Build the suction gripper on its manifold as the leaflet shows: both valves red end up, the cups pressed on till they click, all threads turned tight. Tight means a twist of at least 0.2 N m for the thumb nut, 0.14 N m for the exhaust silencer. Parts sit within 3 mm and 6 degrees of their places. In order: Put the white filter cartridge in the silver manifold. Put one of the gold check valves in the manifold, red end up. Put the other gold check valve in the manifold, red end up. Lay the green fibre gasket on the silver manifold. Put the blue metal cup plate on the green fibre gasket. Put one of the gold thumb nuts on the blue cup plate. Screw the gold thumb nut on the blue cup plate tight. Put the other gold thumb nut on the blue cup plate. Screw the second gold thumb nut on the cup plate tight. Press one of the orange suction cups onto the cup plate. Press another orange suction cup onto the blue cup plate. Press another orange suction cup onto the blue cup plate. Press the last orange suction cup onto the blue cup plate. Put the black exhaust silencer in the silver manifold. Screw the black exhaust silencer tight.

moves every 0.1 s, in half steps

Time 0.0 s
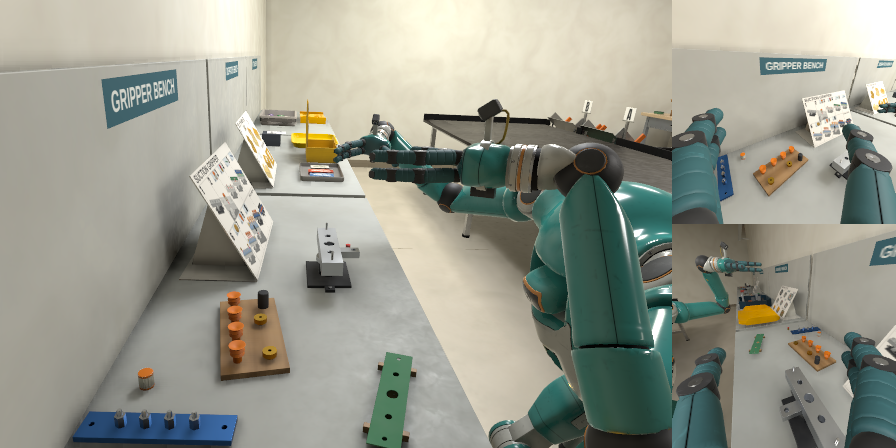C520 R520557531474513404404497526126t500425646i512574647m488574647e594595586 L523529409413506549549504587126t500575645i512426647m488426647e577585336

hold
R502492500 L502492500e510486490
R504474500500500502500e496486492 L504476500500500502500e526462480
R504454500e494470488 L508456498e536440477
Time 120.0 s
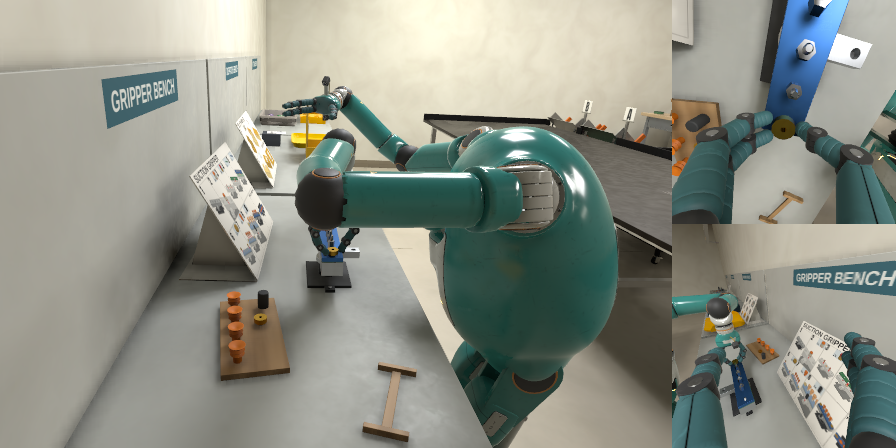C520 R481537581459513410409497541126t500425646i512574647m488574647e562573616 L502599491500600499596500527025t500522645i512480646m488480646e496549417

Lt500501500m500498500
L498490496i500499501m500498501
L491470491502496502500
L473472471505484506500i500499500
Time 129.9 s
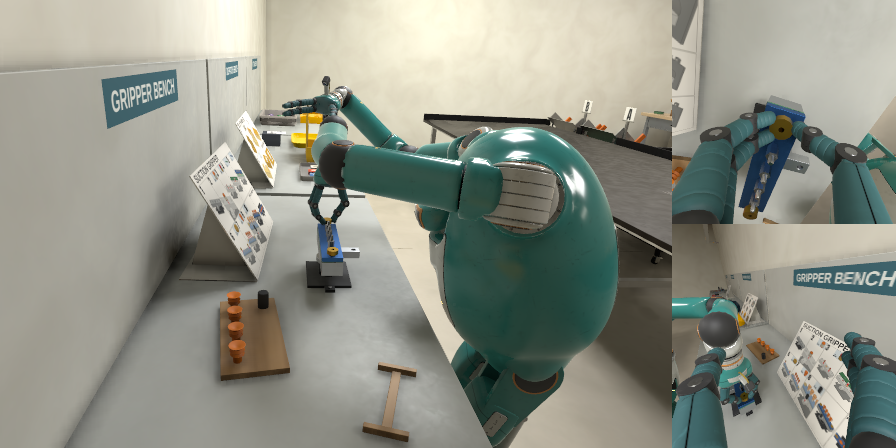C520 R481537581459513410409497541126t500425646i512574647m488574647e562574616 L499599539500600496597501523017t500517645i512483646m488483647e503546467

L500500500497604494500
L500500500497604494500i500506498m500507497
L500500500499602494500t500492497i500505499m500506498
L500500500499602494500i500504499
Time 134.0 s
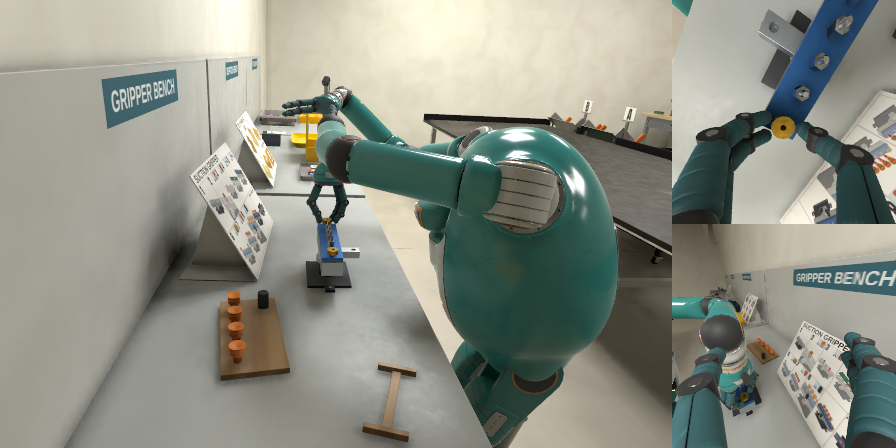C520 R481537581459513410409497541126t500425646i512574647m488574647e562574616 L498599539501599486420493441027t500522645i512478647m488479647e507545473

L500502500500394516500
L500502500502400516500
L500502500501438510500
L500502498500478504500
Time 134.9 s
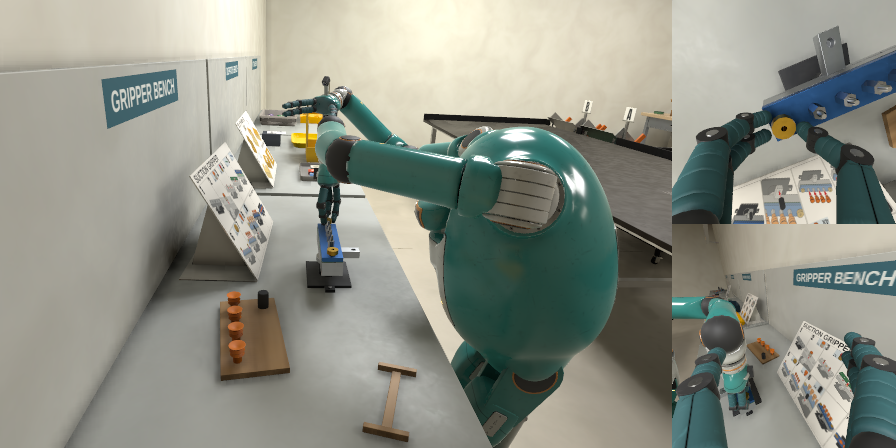C520 R481537581459513410409497541126t500425646i512574647m488574647e562574616 L498599539501599486466488407026t500522645i512479647m488479647e507545473

L500500498500504500500t500495500m500505500
L502500498500508498500t500498499i500502499m500501499
L500502500500514498500t500495497i500504497m500503498
L500502500499548492500t500492496i500507496m500505497
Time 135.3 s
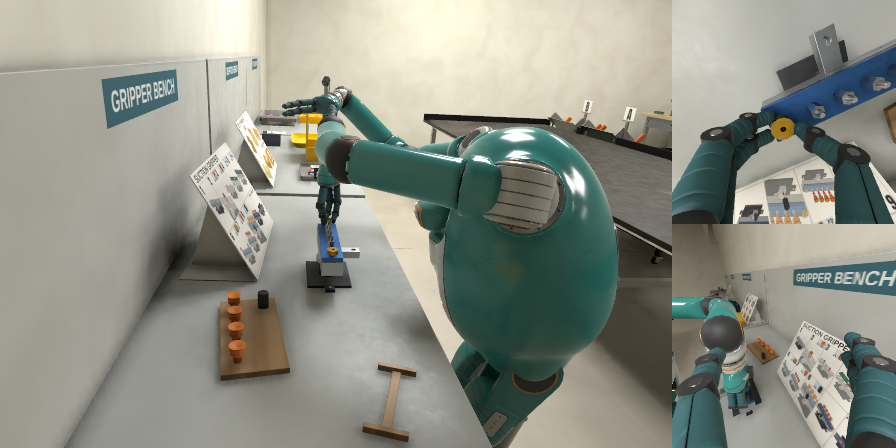C520 R481537581459513410409497541126t500425646i512574647m488574647e562574616 L498599539501599486460488409020t500519645i512482647m488483646e506545473

L500500500499584488500i500507497m500505498
L500498502498602484500t500492498m500505499
L500498502498606484500
L500498502500606484500
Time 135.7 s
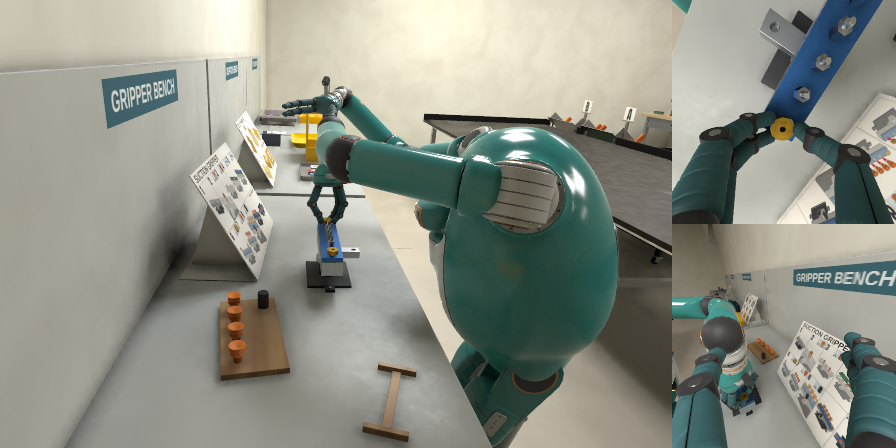C520 R481537581459513410409497541126t500425646i512574647m488574647e562574616 L498599539501599486410494456018t500518645i512483646m488484646e507544473

L500500502500606484500
L500500502498606484500
L502500502498606484500
L502500502500606482500
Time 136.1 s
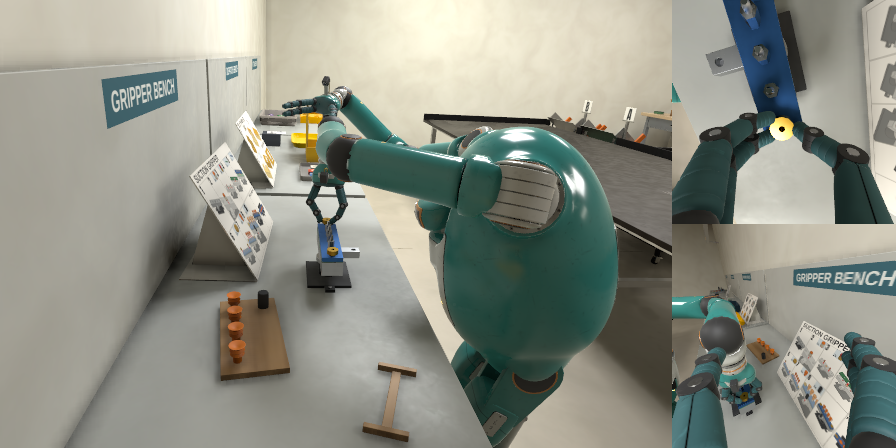C520 R481537581459513410409497541126t500425646i512574647m488574647e562574616 L498599539500599486406505533017t500517645i512483646m488484646e507544474

L502500502500606482500
L502500500498606484500
L502500500498606484500
L502500500498606482500e502508502
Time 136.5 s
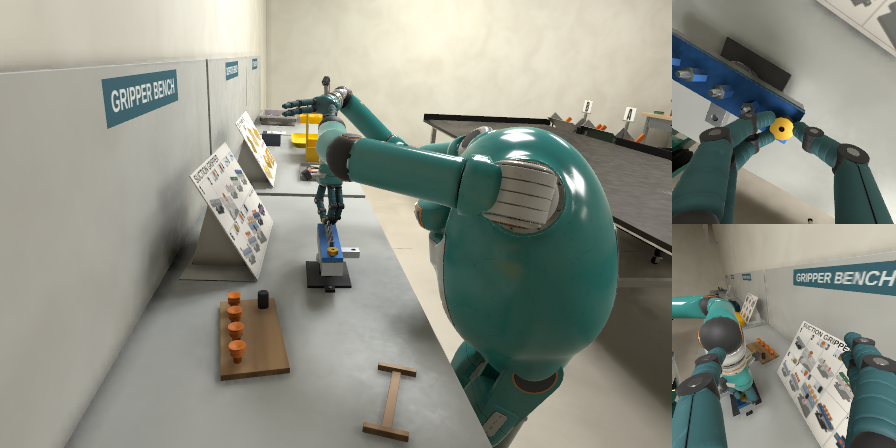C520 R481537581459513410409497541126t500425646i512574647m488574647e562574616 L498599539500599486458513590017t500517645i512483646m488483646e507544474

L502500500498606482500i500507498m500506497
L502500500498606484500
L502500498500604484500
L500500498500604484500
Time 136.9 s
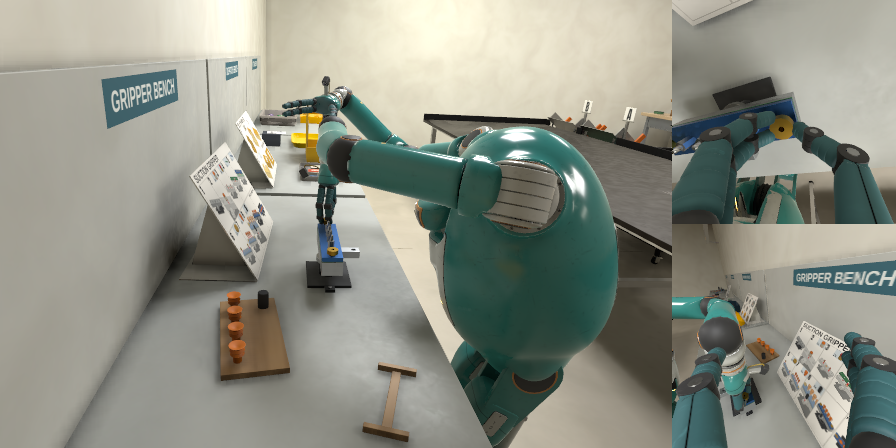C520 R481537581459513410409497541126t500425646i512574647m488574647e562573616 L499599539501599486535513593017t500517644i512483646m488483646e507545473

L500500498498606484500
L500500498498606484500
L500500498498606484500
L500500498498606484500
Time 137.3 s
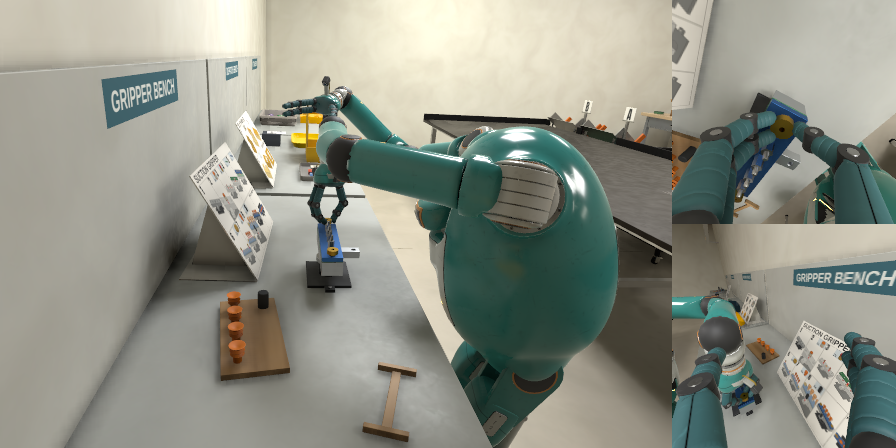C520 R481537581459513410409497541126t500425646i512574647m488574647e562573616 L499599539501599486591505540017t500517645i512483646m488484646e507544473

L500500500498606482500
L500500500498606482500
L500500500500606484500i500505499m500506498
L500500498500606484500
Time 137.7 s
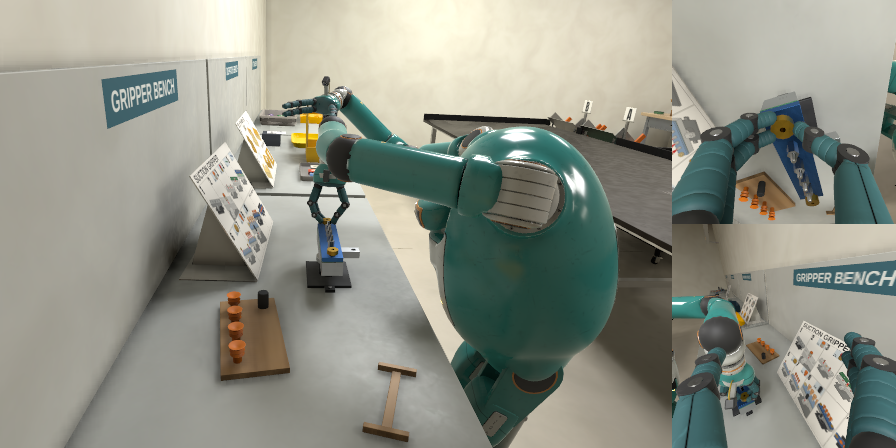C520 R481537581459513410409497541126t500425646i512574647m488574647e562573616 L499599539501599486593494464017t500518645i512484645m488484646e507544473

L500500498498606484500
L498500500498606482500
L498502500498598484500
L500502500499562490500
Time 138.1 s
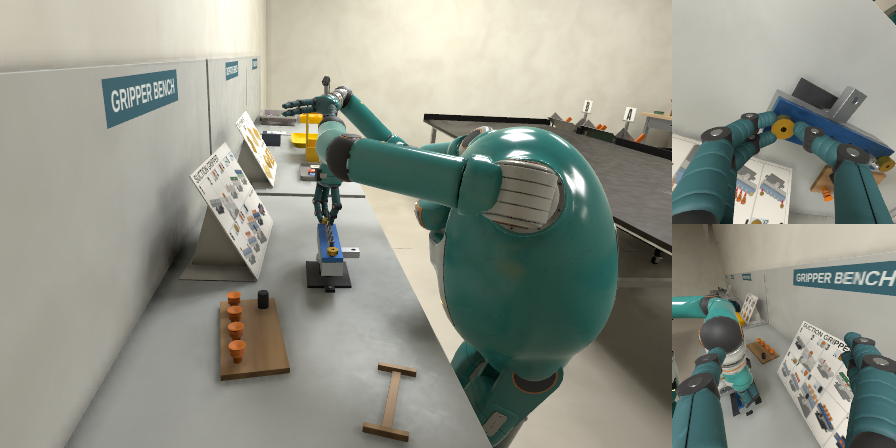C520 R481537581459513410409497541126t500425646i512574647m488574647e562573616 L499599539501599486541487410017t500519646i512484645m488485645e507544473

Lt500491496i500503499m500503499
hold
L500500500
Lt500493498i500503500
L500498500500498500500t500498499i500501500m500501500
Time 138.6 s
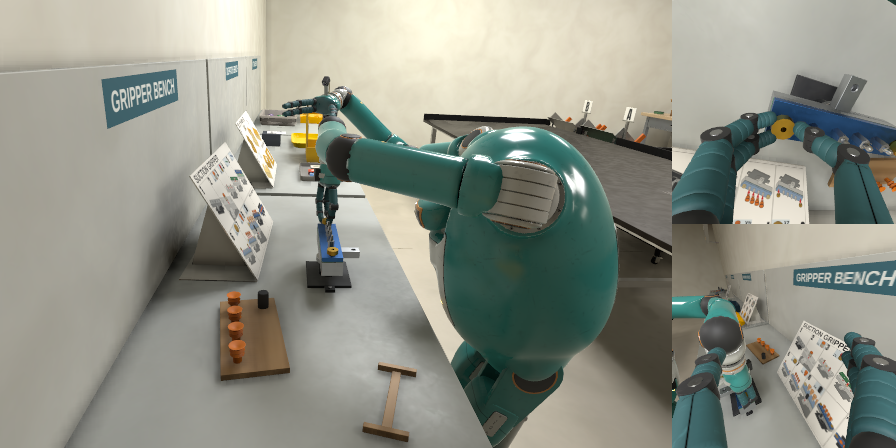C520 R481537581459513410409497541126t500425646i512574647m488574647e562573616 L499599539501599486532486406017t500519645i512484646m488485645e507544473

L500494500500490502500t500501500i500499500m500499500
L500494500499452508500t500502500i500498500m500498500e500504502
L500496500499414512500t500503500i500497500m500497500
L502498500500396514500t500503500i500497500m500497500
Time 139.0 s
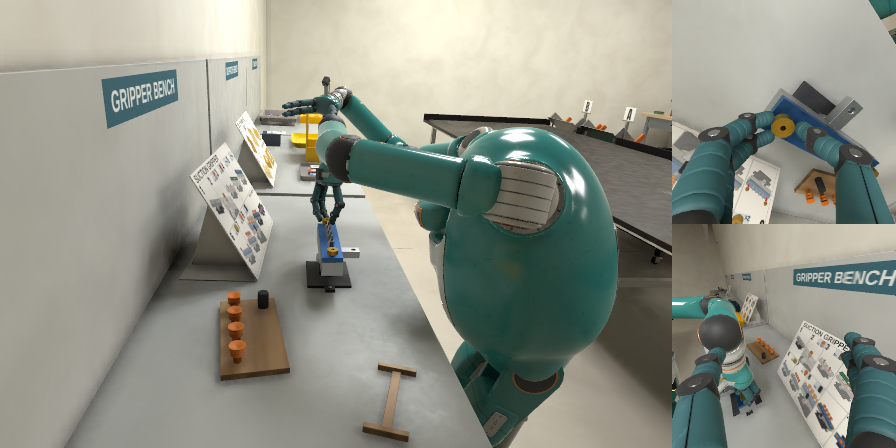C520 R481537581459513410409497541126t500425646i512574647m488574647e562574616 L499598539501599486569489428023t500522646i512481646m488482645e507544473

L500496500502394516500
L500498502502394518500
L500500502500392518500t500501500i500498500m500498500
L500500502500392516500m500498501
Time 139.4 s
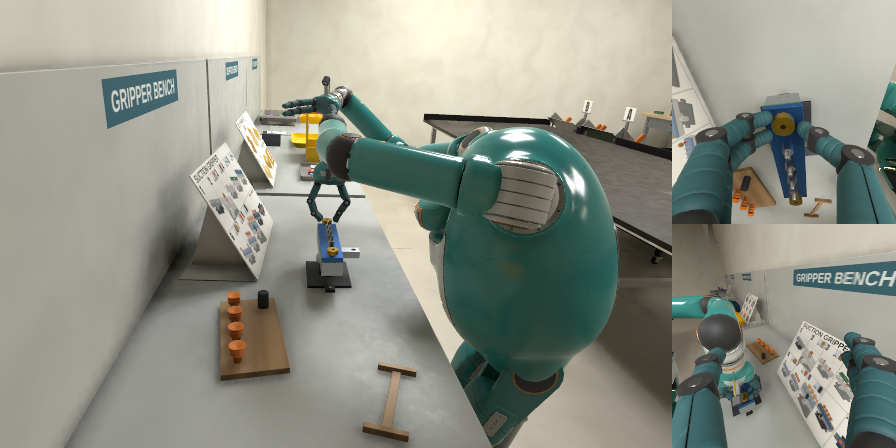C520 R481537581459513410409497541126t500425646i512574647m488574647e562574616 L499598539501599486600499500027t500523646i512479646m488480645e507544473

L500502500500392516500i500498501m500498501
L500502500500394516500m500498501
L500500502502394518500
L500500502502392518500
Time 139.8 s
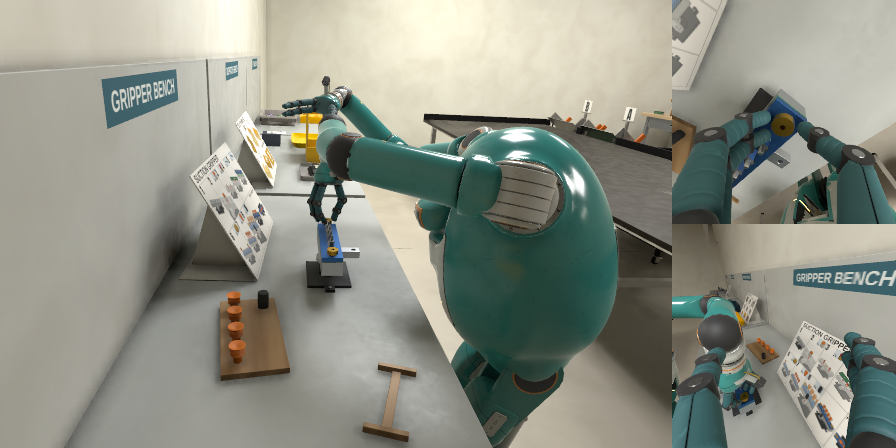C520 R481537581459513410409497541126t500425646i512574647m488574647e562574616 L499598539501599486569510571029t500524646i512477647m488478646e507543474

L500500500500392516500
L498500500500392516500e502506502
L498500500500394518500
L500500500500394518500
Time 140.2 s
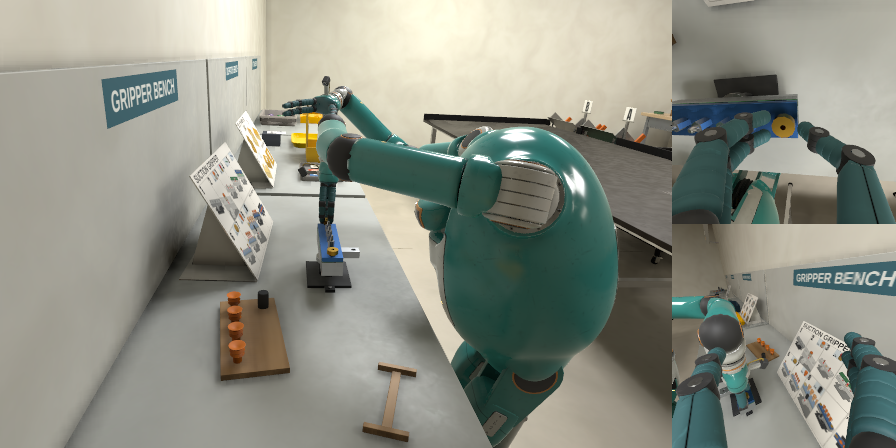C520 R481537581459513410409497541126t500425646i512574647m488574647e562573616 L498598539501599485496515599029t500524646i512477647m488478646e507544474

L500500500502392516500
L500500500502392516500
L498500498500394516500
L498500500500394516500
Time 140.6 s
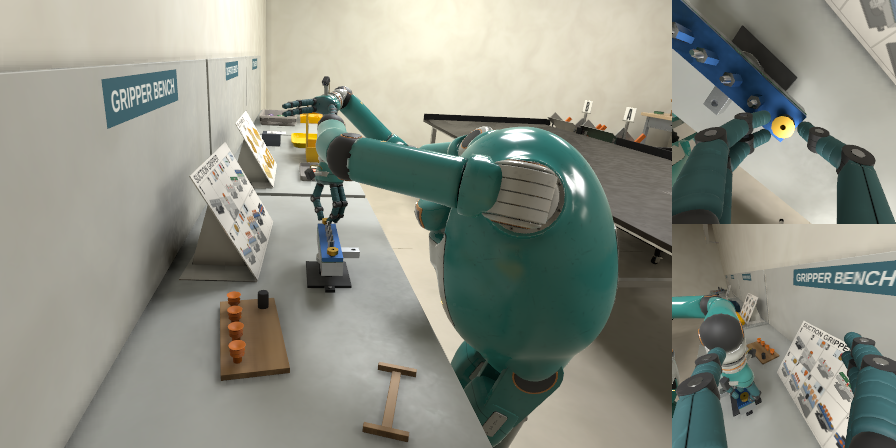C520 R481537581459513410409497541126t500425646i512574647m488574647e562574616 L498598539501599486425510565029t500524646i512477647m488478646e507544474

L500500500500392518500
L500502498500392518500
L500502498502392516500
L500502498502392516500
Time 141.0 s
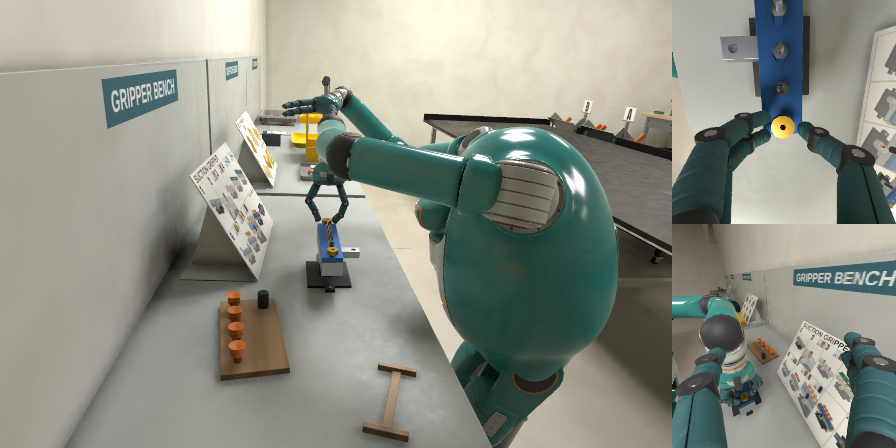C520 R481537581459513410409497541126t500425646i512574647m488574647e562574616 L498598539501599486400500491029t500524646i512477647m488478646e507543473

L500502498500394516500e500508500
L500502500500394516500
L500504500500392518500
L502504500500392518500
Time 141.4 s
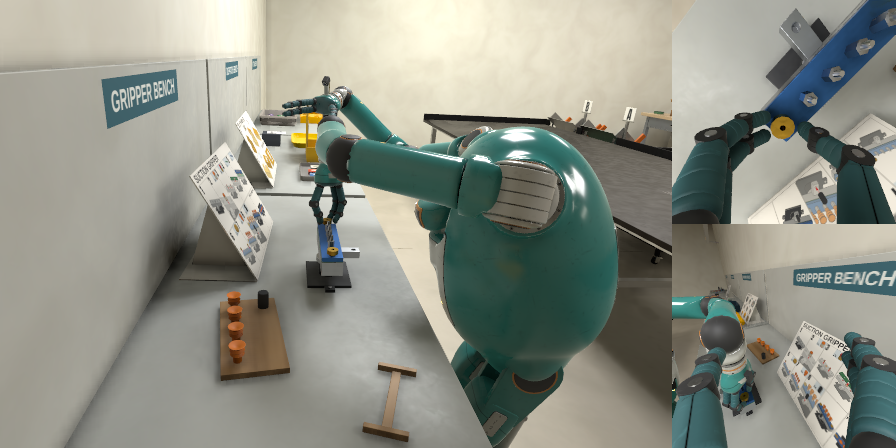C520 R481537581459513410409497541126t500425646i512574647m488574647e562573616 L498599539501599485438489422029t500524646i512477647m488478646e507544473

L502502500502400516500
L500500500501438510500
L500500498500478502500
L500500500500496500500
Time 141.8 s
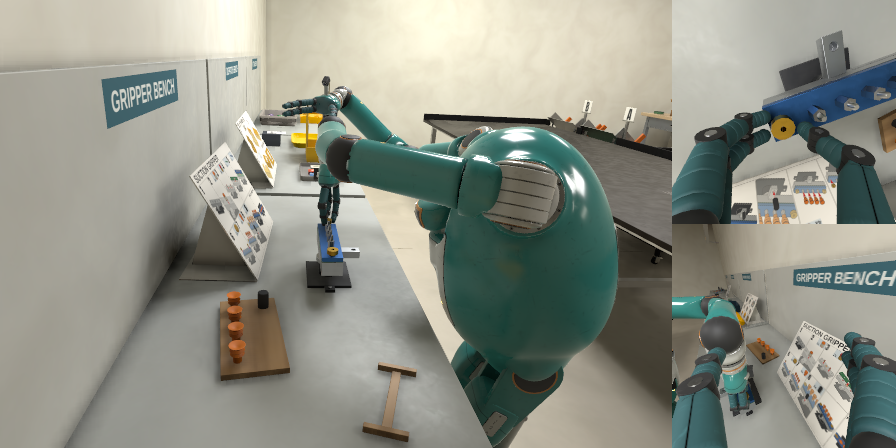C520 R481537581459513410409497541126t500425646i512574647m488574647e562573616 L498599539501599486472487405029t500524646i512477647m488478646e507544473

L500500500
hold
Lt500495500i500505500m500504500
L500500500500502500500i500506500m500505500
L500500498500504500500t500495500
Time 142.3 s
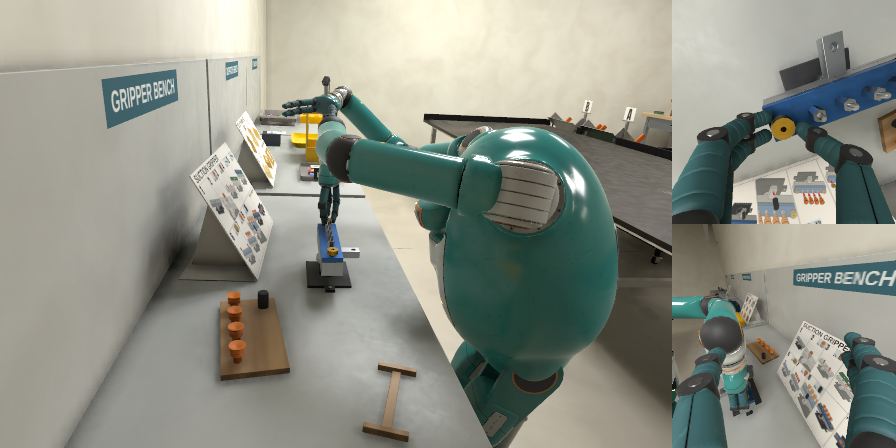C520 R481537581459513410409497541126t500425646i512574647m488574647e562573616 L498599539501599486471487405023t500521646i512480647m488480647e507544473

L500500498500508498500t500499500i500501500m500501500
L500500500500514496500t500496498i500503498m500501499
L500500500501548492500t500493497i500506497m500504498
L500500500501586488500t500491496i500508497m500506498
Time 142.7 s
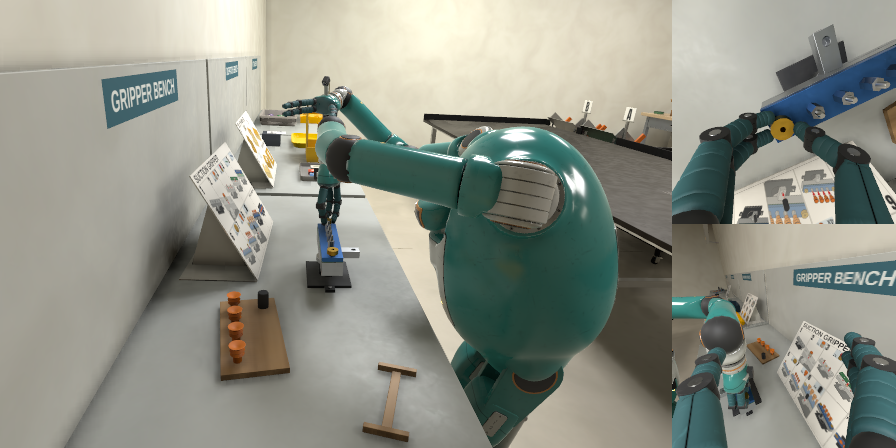C520 R481537581459513410409497541126t500425646i512574647m488574647e562574616 L498599539501599486455488412019t500519645i512483646m488482646e506544473

L498500502500604486500t500493498i500505499m500504499
L498500502500606484500t500495498i500503499
L500500502498606484500i500504499
L500500502498608484500t500494498i500505499m500505499
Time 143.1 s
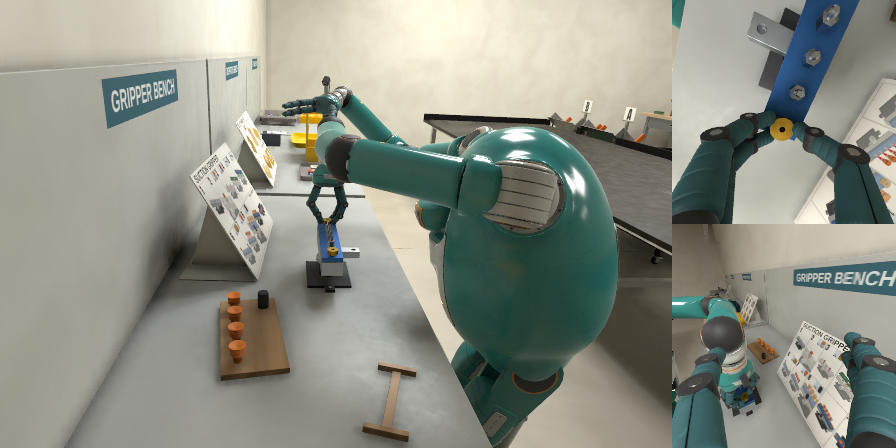C520 R481537581459513410409497541126t500425646i512574647m488574647e562573616 L498599539501599486405496469018t500518645i512483646m488482646e507544473

L500500502498608484500t500495499i500504499m500504499
L502500502500606484500
L502500502500606482500
L502500502498608482500
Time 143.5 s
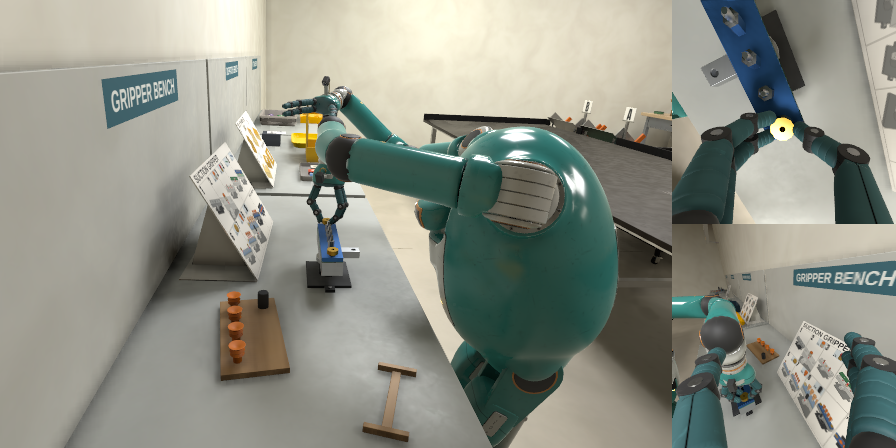C520 R481537581459513410409497541126t500425646i512574647m488574647e562573616 L498599539501599487412507547018t500518645i512483646m488483646e507544473

L502500502498608484500t500494498i500505498m500505498
L502500500500606484500t500493498i500506498
L502500500500606484500m500506498
L502500500498608484500
